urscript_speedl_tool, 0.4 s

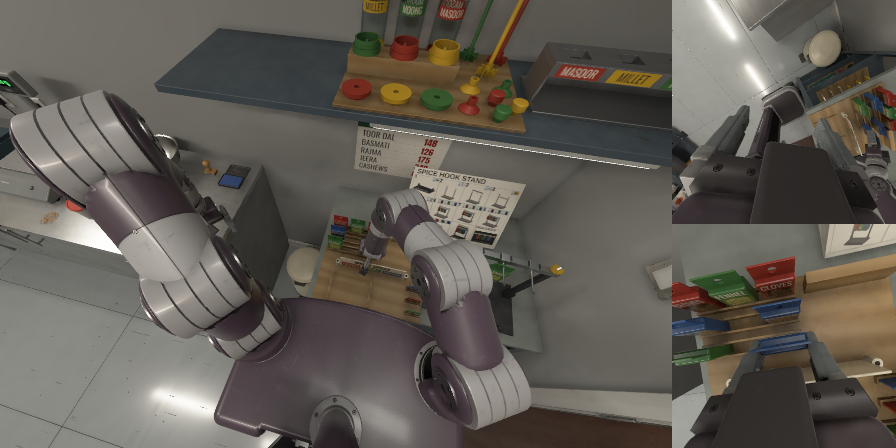R 144 879 444, 11 88 46, 97 -1 -23, 62. L -335 593 333, -1 100 0, 81 0 59, 94. Base. Camera 984, 0 85 53, 100 0 0

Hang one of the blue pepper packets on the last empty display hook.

speedl(in_tool([0.107, 0.020, -0.225, 0.00, -0.01, 0.00]), a=5) # right
rq_move(100) # right
speedl(in_tool([-0.001, 0.000, 0.000, 0.00, 0.00, 0.00]), a=5) # left
rq_move(0) # left
set_base([0.000, 0.000, 0.000])
